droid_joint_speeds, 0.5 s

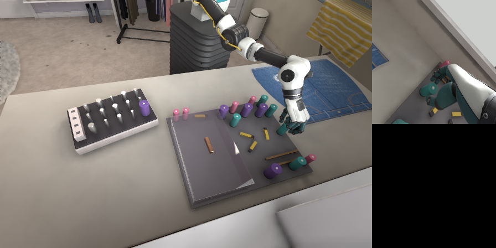R joints 69 -5 40 -9 -64 10, 764 -184 68, 0 0 -100, 100 -9 0, 40, tips 15 20 124, 24 74 125, 6 74 125, -10 40 66, -21 39 60. Torso joints 227. Base. Camera 818 -798 621, -43 39 -82, 59 81 8

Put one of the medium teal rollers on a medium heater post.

[-0.01, 0.00, -0.05, 0.00, 0.06, 0.01, 0.88, 0.001, 0.015, 0.000, 0.000, -0.017, 0.000, 0.000, -0.017, 0.000, 0.000, 0.000, 0.000, 0.001, 0.000, 0.000, 0.000, 0.000, 0.000, 0.000]
